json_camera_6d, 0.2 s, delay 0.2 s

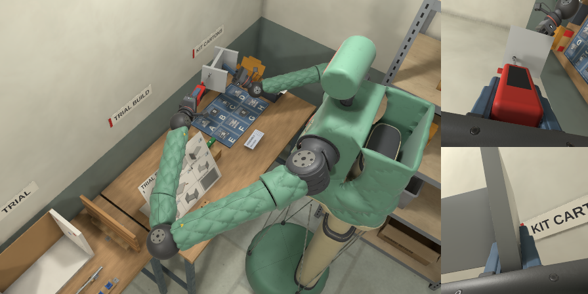R 28 -429 2041, -77 -59 -24, 30 -66 69, 16. L -101 -231 1743, 30 -65 70, -7 72 69, 42. Base. Camera 2596, 4 -59 -81
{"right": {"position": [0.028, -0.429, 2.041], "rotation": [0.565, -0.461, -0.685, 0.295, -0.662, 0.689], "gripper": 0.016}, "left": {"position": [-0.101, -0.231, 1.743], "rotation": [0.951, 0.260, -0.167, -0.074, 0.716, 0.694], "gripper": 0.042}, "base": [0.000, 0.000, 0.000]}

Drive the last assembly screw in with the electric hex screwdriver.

{"right": {"position": [0.027, -0.426, 2.037], "rotation": [0.557, -0.469, -0.686, 0.270, -0.679, 0.683], "gripper": 0.000}, "left": {"position": [-0.100, -0.235, 1.745], "rotation": [0.951, 0.269, -0.151, -0.088, 0.706, 0.703], "gripper": 0.032}, "base": [0.000, 0.000, 0.000]}
